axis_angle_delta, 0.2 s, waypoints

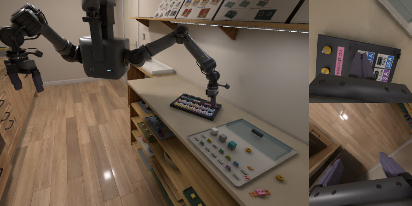R 566 -113 280, 0 0 -100, 0 100 0, 94. L 116 809 61, 10 22 -97, 90 -43 0, 4. Base. Camera 1123 503 572, -88 -9 -47, -13 99 5

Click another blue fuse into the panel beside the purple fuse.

right position: 0.0 0.0 0.0
left position: -0.1 -0.1 -0.8; rotation: 0.69 -0.37 -0.62 0.3; gripper: 0.0
base: 0.0 0.0 0.0
